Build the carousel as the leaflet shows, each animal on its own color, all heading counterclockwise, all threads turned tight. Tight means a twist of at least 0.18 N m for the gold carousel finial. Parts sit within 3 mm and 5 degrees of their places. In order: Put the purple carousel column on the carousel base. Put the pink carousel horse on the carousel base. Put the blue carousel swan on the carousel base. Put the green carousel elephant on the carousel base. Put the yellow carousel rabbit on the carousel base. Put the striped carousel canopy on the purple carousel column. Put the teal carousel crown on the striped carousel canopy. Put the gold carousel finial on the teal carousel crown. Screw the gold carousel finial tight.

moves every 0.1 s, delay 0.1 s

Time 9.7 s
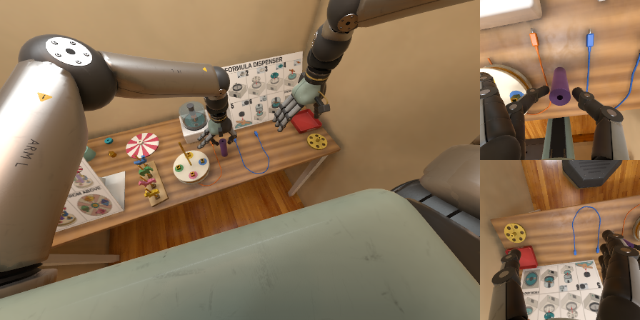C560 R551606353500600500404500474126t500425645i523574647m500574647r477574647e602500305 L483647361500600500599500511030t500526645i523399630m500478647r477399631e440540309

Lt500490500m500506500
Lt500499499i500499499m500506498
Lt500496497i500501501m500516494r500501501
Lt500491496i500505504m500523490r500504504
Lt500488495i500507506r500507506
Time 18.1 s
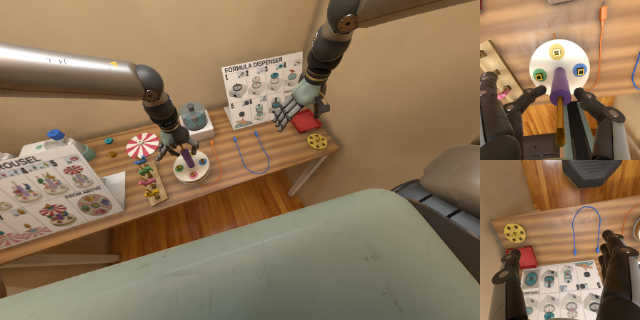C559 R552606353500600500404500474126t500425645i523574647m500574647r477574647e602500305 L447637340501600500599499512045t500532645i523402633m500470647r477400632e402525294

L500474493500497500500i500497497r500498498
L499476484499492501500
L497484471498485501500i500497497
L494494460498478502500i500496496e485495487
L484504459498473503500i500496496
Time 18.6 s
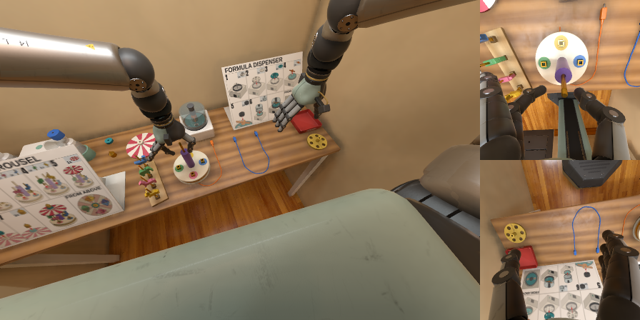C559 R552606353500600500404499474126t500425645i523574647m500574647r477574647e602500305 L447627334500600499597500523044t500532645i523401633m500470647r477398629e398520289

L474511464498471504500i500496496
L464516474497471503500i500496496
L459516485498474503500i500496496
L465512493499480503500
L475507496499487502500
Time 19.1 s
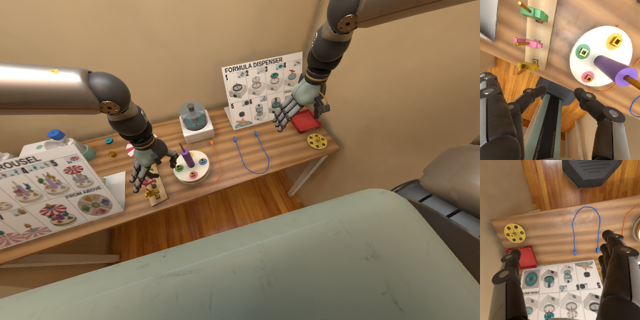C559 R552606353500600500404500474126t500425645i523574647m500574647r477574647e602500305 L430633318496600494570507571044t500532645i523401633m500470647r477398629e384525279

L488503498499494502500
L496501498500498501500i500496496
hold
hold
hold
